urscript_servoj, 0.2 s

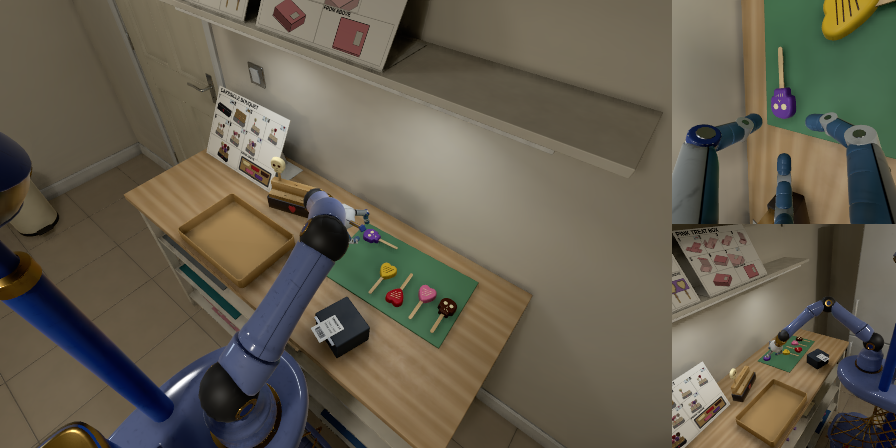R joints 2 53 42 89 92 -49 112, 676 188 101, 58 -14 -80, -70 43 -57, 57, tips 0 -36 147, 31 18 146, -31 18 146. Torso joints 587. Base. Camera 12 -321 1026, 50 46 -74, 67 -74 -1
servoj([0.0402, 0.9227, 0.7366, 1.5572, 1.6116, -0.8531, 1.9490])
rq_move(154)
set_thumb([0.000, -0.036, 0.147])
set_index([0.031, 0.018, 0.146])
set_middle([-0.031, 0.018, 0.146])
set_torso([0.587])
set_base([0.000, 0.000, 0.0000])

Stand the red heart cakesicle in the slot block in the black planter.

servoj([0.1594, 0.9322, 0.7750, 1.5438, 1.7839, -0.8669, 1.8253])
rq_move(153)
set_middle([-0.031, 0.019, 0.146])
set_base([0.000, 0.000, -0.0002])
